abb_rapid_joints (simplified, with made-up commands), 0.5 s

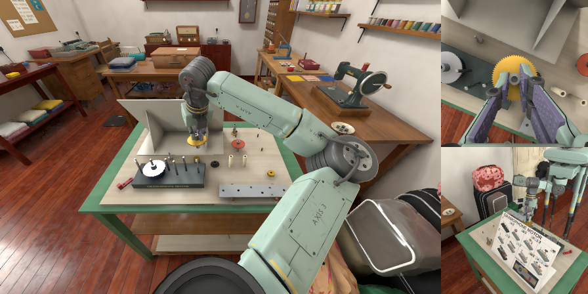R joints 62 99 -65 115 -85 93 42, 711 -2 957, 34 9 -94, 25 -97 -1, 14. Torso joints 578. Camera 239 -14 1315, 73 -12 -67, -16 -99 0
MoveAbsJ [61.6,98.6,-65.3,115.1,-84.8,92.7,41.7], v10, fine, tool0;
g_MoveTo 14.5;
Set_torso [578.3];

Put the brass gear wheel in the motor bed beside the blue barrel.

MoveAbsJ [50.2,99.3,-65.8,117.8,-84.3,89.9,41.8], v300, fine, tool0;
g_MoveTo 10.3;
